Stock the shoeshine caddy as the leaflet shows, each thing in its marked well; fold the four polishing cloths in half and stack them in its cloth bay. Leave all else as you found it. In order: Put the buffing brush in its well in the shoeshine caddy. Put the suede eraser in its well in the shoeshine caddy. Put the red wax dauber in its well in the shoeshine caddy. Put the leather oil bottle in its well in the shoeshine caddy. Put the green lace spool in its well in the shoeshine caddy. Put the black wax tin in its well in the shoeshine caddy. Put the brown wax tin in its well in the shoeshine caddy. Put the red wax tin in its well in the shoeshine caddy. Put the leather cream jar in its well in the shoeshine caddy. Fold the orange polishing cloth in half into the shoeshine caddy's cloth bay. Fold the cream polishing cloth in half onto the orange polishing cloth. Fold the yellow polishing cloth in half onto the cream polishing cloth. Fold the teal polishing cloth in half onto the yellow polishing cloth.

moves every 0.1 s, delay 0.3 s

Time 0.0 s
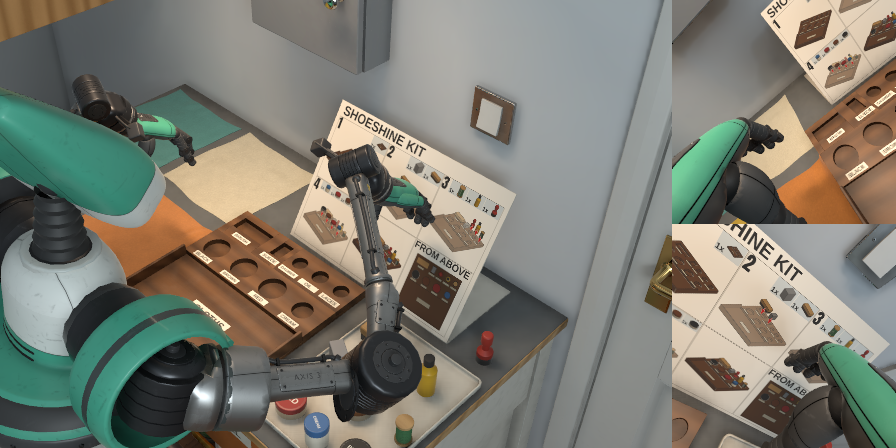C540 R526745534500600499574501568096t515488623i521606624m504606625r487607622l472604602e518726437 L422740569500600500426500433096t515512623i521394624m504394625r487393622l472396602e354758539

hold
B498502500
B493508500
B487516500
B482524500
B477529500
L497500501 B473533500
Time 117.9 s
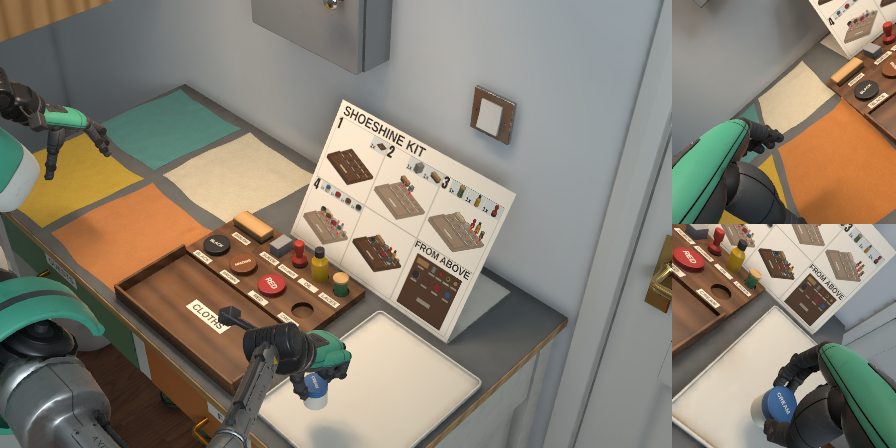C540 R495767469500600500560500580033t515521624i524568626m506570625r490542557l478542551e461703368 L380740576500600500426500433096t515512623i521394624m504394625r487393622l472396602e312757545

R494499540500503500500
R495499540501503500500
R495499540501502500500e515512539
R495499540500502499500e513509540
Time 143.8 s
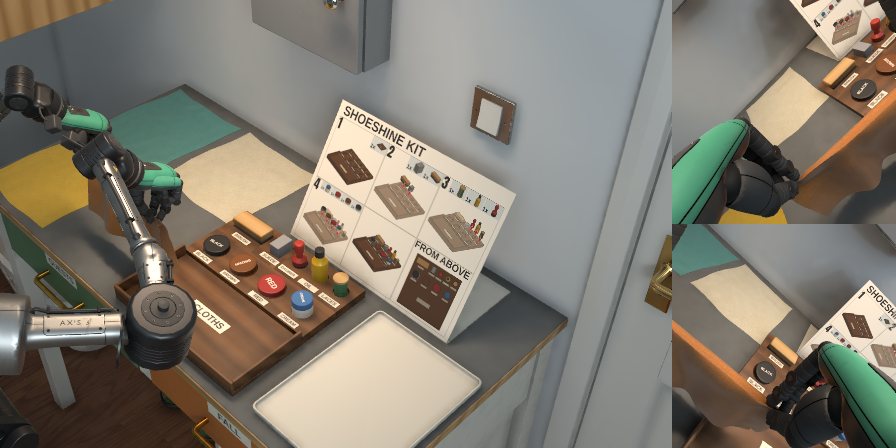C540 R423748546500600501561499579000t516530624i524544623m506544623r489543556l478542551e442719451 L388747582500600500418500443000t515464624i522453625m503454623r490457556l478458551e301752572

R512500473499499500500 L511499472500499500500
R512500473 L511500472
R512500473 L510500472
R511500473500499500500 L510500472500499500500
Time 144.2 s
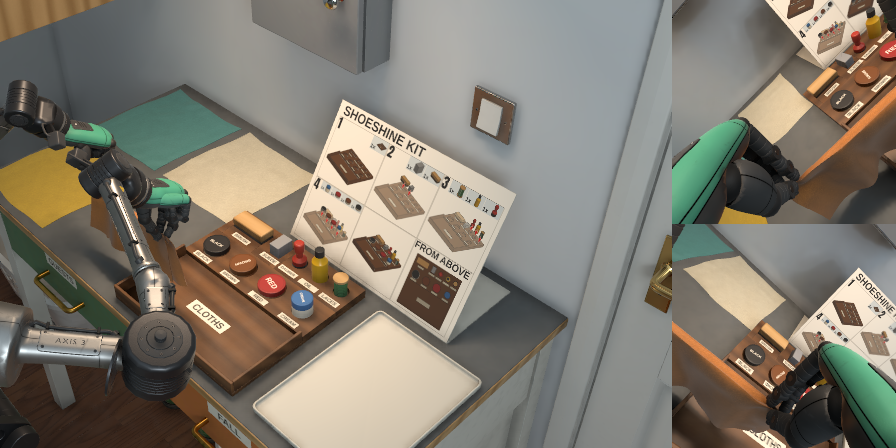C540 R428748534500600501560499580000t516530624i524544623m506544623r489543556l478542551e444719438 L392746570500600500418500442000t515464624i522453625m503454623r490457556l478458551e308753570

R511500473 L510500472
R512500473 L510500472
R512500473e492488466 L510500472
R512500473499499500500 L511500473500499500500e517494497
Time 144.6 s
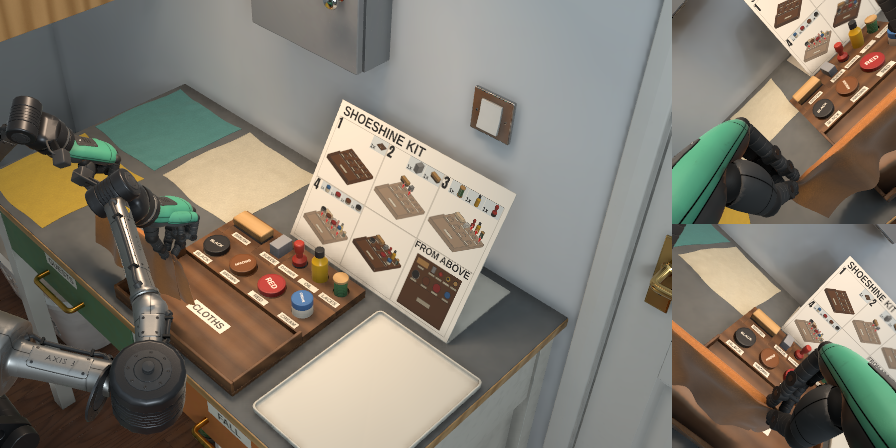C540 R433748522501600501559499581000t516530624i524544623m506544623r489543556l478542551e444717424 L397747558500600500419500441000t515464624i522453625m503454623r490457556l478458551e316754567

R512499473 L510500473e515486506
R511500473500499501500 L510500473500499500500e516481510
R512500473 L510500473e517479509
R512500473500499500500 L510500472e518480506
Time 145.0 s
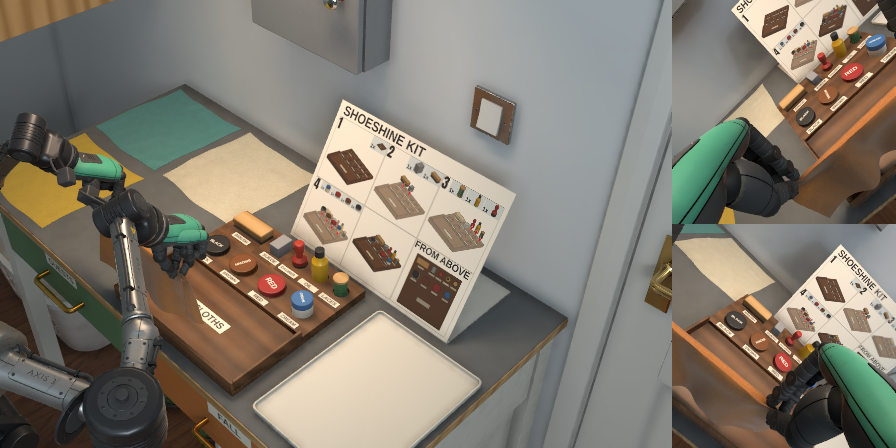C540 R438748511501600500558499581000t516530624i524544623m506544623r489543556l478542551e440713409 L402747546500600500420500441000t515464624i522452625m503454623r490457556l478458551e324753564

R512500473 L510500472499499499500e519481502
R511502474 L510501473e519483500
R508508478499499500500 L507507478e513486500
R505514484 L504514484500500500500e506490502
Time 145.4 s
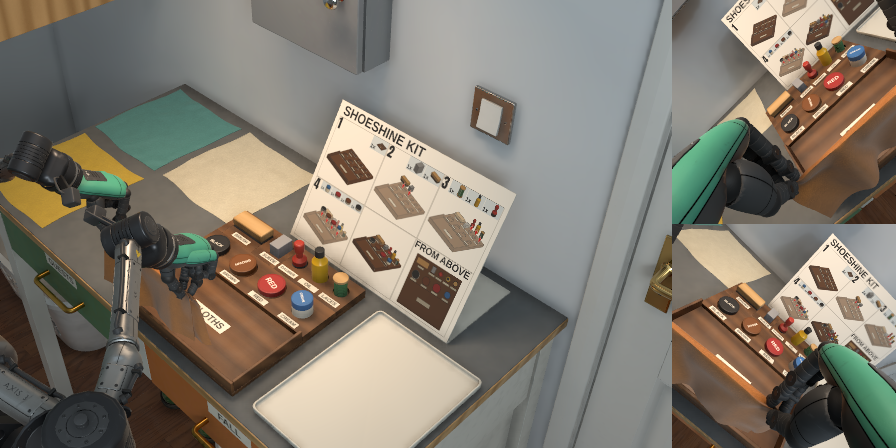C540 R443748499500600501557499582000t516530624i524544623m506544623r489543556l478542551e433708395 L406747534500600500420500440000t515463624i522452625m503454623r490457556l478458551e332744568

R502516492 L501516492e500492506
R499515497 L499515497e496492508
R498510499 L498511500e496496506
R499505499 L499506500e497499502
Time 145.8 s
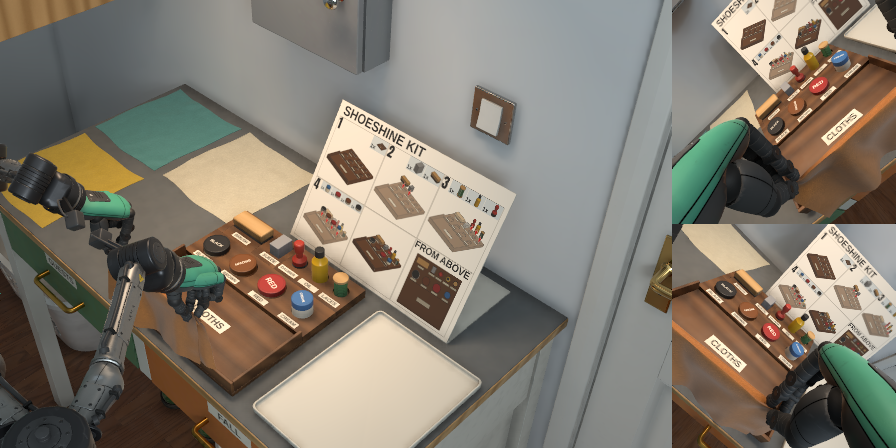C540 R446752491500600500557500582000t516530624i524544623m506544623r489543556l478542551e426703385 L409751525500600501421501439000t515463624i522452625m503454623r490457556l478458551e337738568

hold
hold
L499500500
R500500500
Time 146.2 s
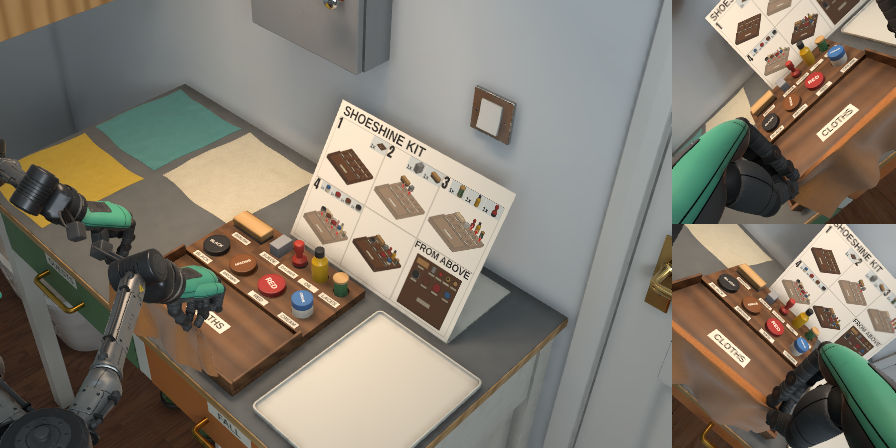C540 R446756490500600500557500582000t516530624i524544623m506544623r489543556l478542551e426703385 L409755524500600500421500439000t515463624i522452625m503454623r490457556l478458551e336737570

hold
R500500500
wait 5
R501500501 L501500501
R502501502 L502501502
R503502503 L503502504
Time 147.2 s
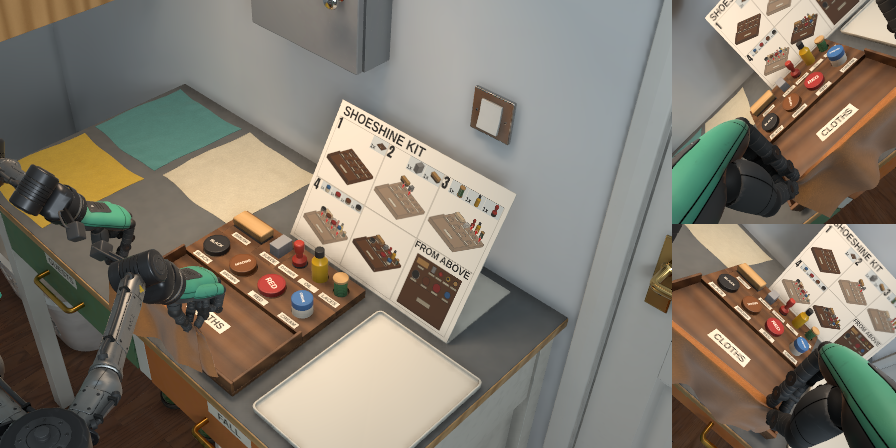C540 R446757490500600500557500582000t516530624i524544623m506544623r489543556l478542551e426703385 L409755524500600500421500439000t515463624i522452625m503454623r490457556l478458551e336737570

R505502505 L504503505
R507503507 L506504507
R508505509 L508505509
R509505510 L509506510
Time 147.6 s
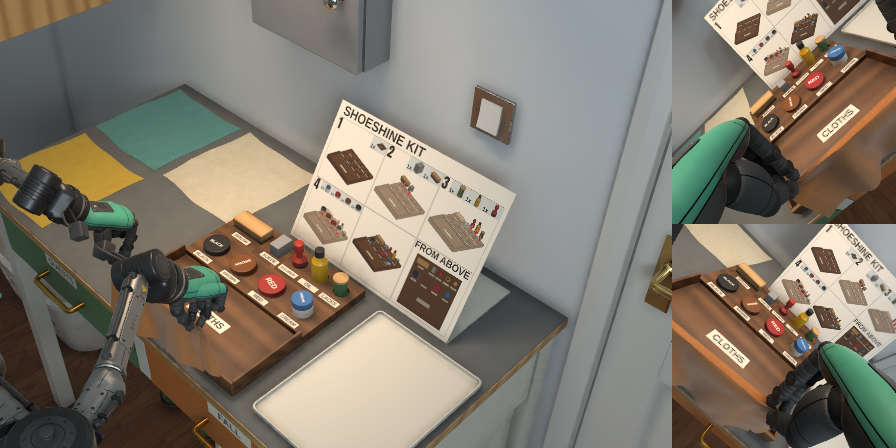C540 R447757491500600500557500582000t516530624i524544623m506544623r489543556l478542551e426703385 L410756525500600500420500439000t515463624i522452625m503454623r490457556l478458551e336737570

R509505510 L509506510
R509505509 L509505510500499500500
R509505509 L508505510
R509505509 L508506509500500500500
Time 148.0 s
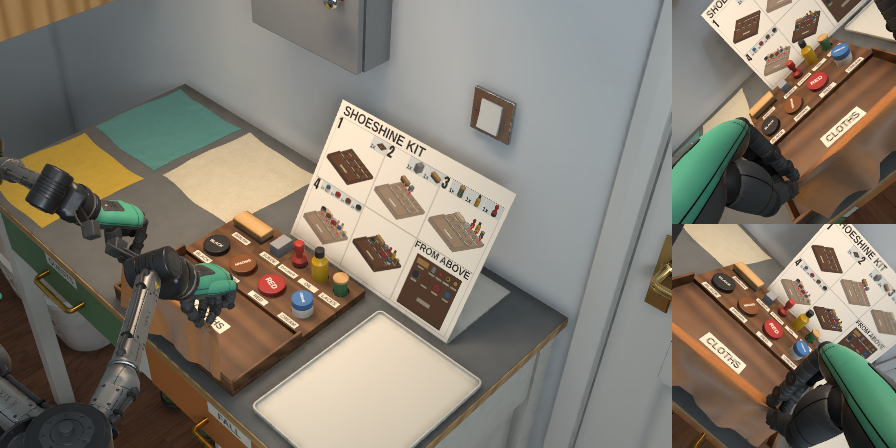C540 R450759495500600500557500582000t516530624i524544623m506544623r489543556l478542551e430706389 L413758529500600500420500439000t515463624i522452625m503454623r490457556l478458551e335737571

R509506509 L508507509
R508506509 L508507509
R508506509 L508507509
R508507508 L508507509
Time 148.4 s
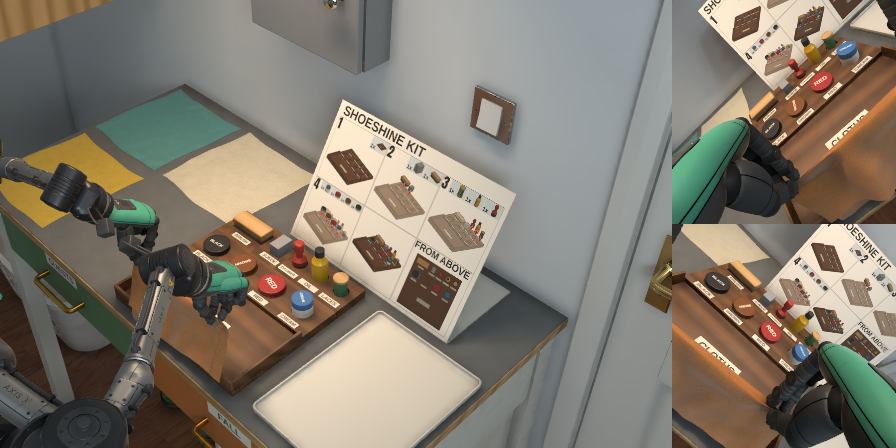C540 R454762499500600500557500582000t516530624i524544623m506544623r489543556l478542551e432709393 L417761533500600500421500439000t515463624i522452625m503454623r490457556l478458551e334737571

R508508508 L507507508
R508508508 L507508508
R508508508 L507509508
R508508508 L508509508
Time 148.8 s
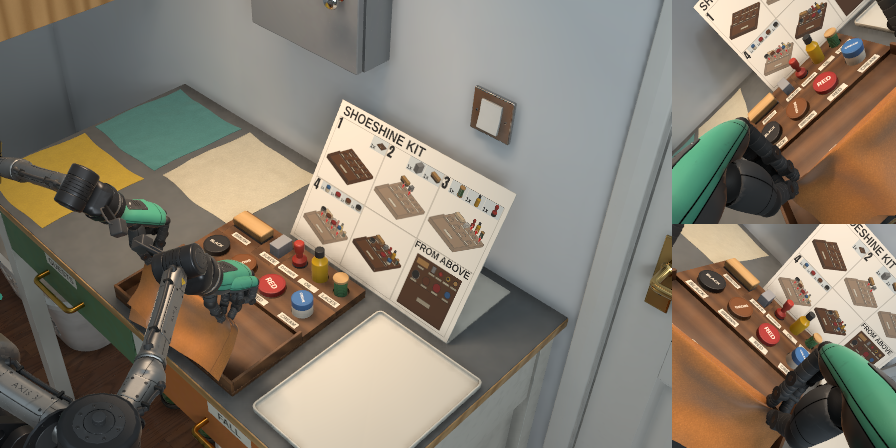C540 R458765503500600500557500582000t516530624i524544623m506544623r489543556l478542551e435712397 L421764537500600500421500439000t515463624i522452625m503454623r490457556l478458551e334737571

R508508508 L508508508
R508508508 L507508508e500498501
R507508508 L507508508
R507508508 L507508509
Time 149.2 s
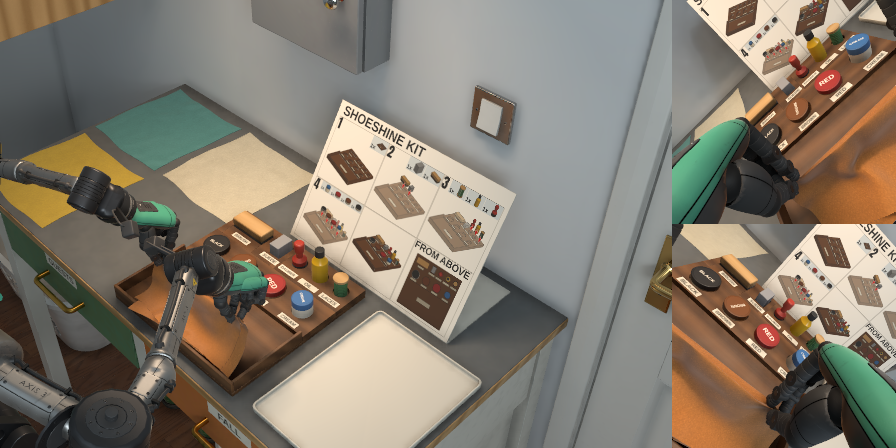C540 R461769507500600500557500582000t516530624i524544623m506544623r489543556l478542551e436715401 L424768540500600500421500439000t515463624i522452625m503454623r490457556l478458551e334738571

R507509507 L507509508
R507509507 L507509507
R507509507 L507509507
R507509508 L507509508
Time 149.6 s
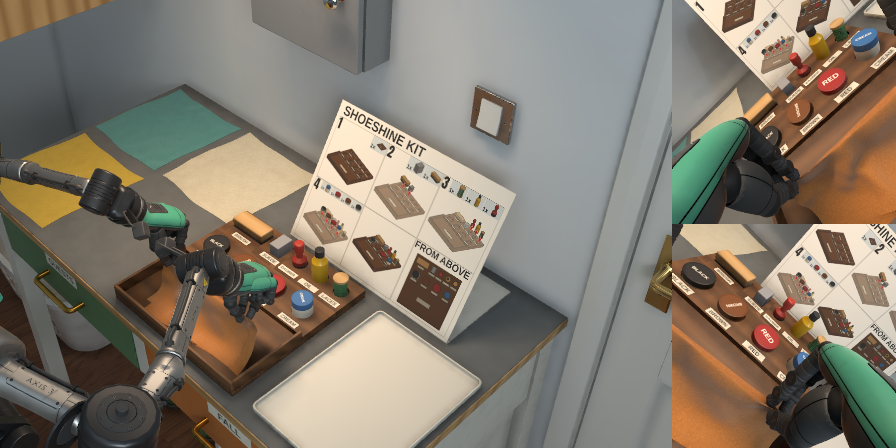C540 R465773511500600500557500582000t516530624i524544623m506544623r489543556l478542551e438718406 L428772544500600500421500439000t515463624i522452625m503454623r490457556l478458551e334738571

R508509507 L506509508
R507509507 L506509508
R507509507 L506509507
R507509507 L507510507
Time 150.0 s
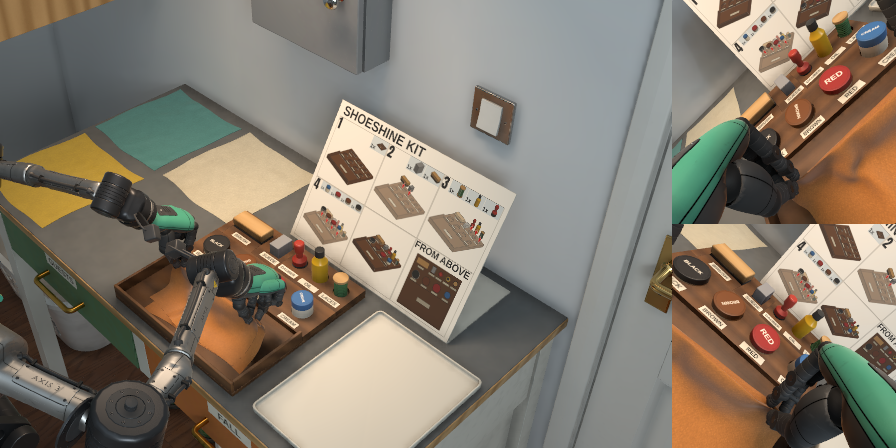C540 R467777514500600500557500582000t516530624i524544623m506544623r489543556l478542551e439720409 L431776547500600500421500439000t515463624i522452625m503454623r490457556l478458551e334739570

R507510507e502502508 L507510507
R506510507 L506510507
R506510506 L505510507
R505509505 L504509505
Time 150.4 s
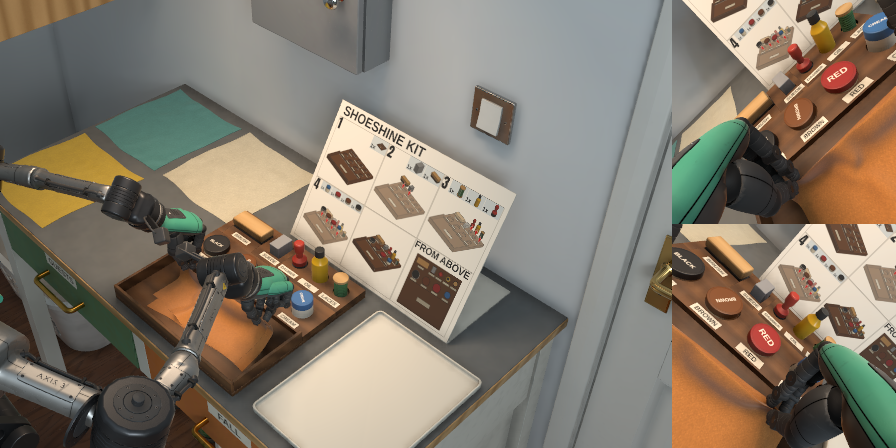C540 R471782517500600500557500582000t516530624i524544623m506544623r489543556l478542551e440723414 L434781551500600500421500439000t515463624i522452625m503454623r490457556l478458551e335739569

R504507504 L504507504
R502504502 L503504503
R501503501 L501503502
hold
